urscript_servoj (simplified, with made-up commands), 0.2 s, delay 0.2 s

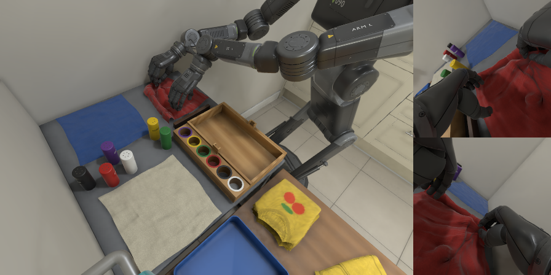R joints 23 22 -14 69 58 -32 -37, 602 -248 36, 37 16 -91, 84 36 40, 0, tips 15 49 120, 22 59 125, 4 57 124, -12 54 122, -28 56 109. L joints 61 -18 -93 39 27 -73 96, 534 -116 38, 2 1 -100, -92 -39 -2, 60, tips 15 -9 125, 21 -84 125, 4 -84 125, -13 -85 122, -27 -87 109. Torso joints 399. Base. Camera 675 500 608, -25 -57 -78, -95 30 8
right: servoj([0.3927, 0.3882, -0.2493, 1.2002, 1.0061, -0.5574, -0.6479])
right: rq_move(255)
right: set_thumb([0.015, 0.049, 0.120])
right: set_index([0.022, 0.059, 0.125])
right: set_middle([0.004, 0.057, 0.124])
right: set_ring([-0.012, 0.054, 0.122])
right: set_little([-0.028, 0.056, 0.109])
left: servoj([1.0590, -0.3194, -1.6267, 0.6814, 0.4708, -1.2783, 1.6842])
left: rq_move(97)
left: set_thumb([0.015, -0.009, 0.125])
left: set_index([0.021, -0.084, 0.125])
left: set_middle([0.004, -0.084, 0.125])
left: set_ring([-0.013, -0.085, 0.122])
left: set_little([-0.027, -0.087, 0.109])
set_torso([0.399])
set_base([0.000, 0.000, 0.0000])

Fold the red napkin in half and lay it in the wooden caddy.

right: set_thumb([0.019, 0.069, 0.109])
right: set_index([0.020, 0.043, 0.119])
right: set_middle([0.004, 0.050, 0.121])
left: rq_move(95)
left: set_thumb([0.015, -0.009, 0.124])
left: set_index([0.021, -0.085, 0.125])
left: set_ring([-0.013, -0.084, 0.122])
set_base([0.000, 0.000, -0.0005])
